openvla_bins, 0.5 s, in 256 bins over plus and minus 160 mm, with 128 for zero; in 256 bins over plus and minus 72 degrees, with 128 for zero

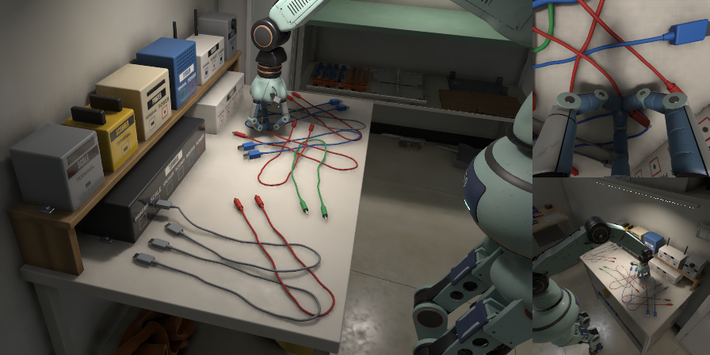R 1 -128 1224, -4 84 54, -95 -20 24, 0, tips 0 -7 132, 8 5 132, -7 3 131. Base. Camera 565, 4 -84 -54

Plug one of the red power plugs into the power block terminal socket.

130 121 122 128 128 128 0 128 122 133 135 132 135 121 132 136 128 128 128
